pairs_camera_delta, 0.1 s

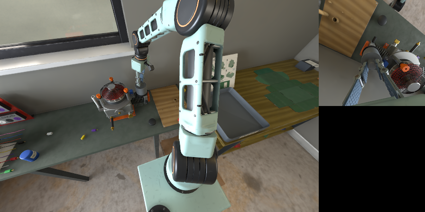R -127 -162 758, -16 53 83, -46 71 -54, 27. Base. Camera 1538, 0 -61 -79

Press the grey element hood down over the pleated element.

position x=+0 y=+9 z=+12 rotation rx=-0.2 ry=+0.2 rz=-0.1 grip=-27 | base forward=+0 left=+0 turn_left=+0.0
